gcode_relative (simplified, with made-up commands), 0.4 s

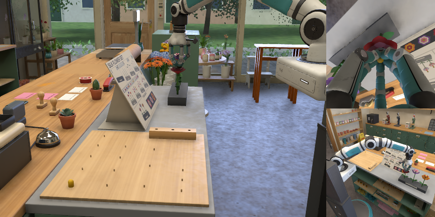R 465 -591 199, 1 -1 -100, 99 -14 1, 9, tips 0 -12 147, 12 -4 146, 7 10 147, -8 10 147, -12 -4 147. Base. Camera 646 1136 484, -6 -96 -29, -100 6 1

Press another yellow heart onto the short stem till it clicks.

G91 G1 X-0.6 Y0.4 Z-7.5 A0.0 B0.0 C0.0 S0.0
M100 (index) 0.6 -0.9 -0.2
M100 (middle) -0.4 -1.3 -0.5
M100 (ring) 0.8 -0.3 -1.1
